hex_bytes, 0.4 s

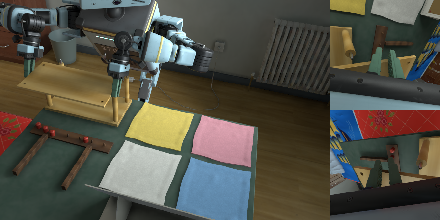R -512 764 1082, -12 88 -47, 22 48 85, 15. L -144 766 987, -13 88 -46, -23 -47 -85, 15. Base. Camera 981, 4 65 76, 100 -7 0

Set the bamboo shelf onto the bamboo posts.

7E1AAA6BB800800800DC980B5496C6800800800DCB800800800
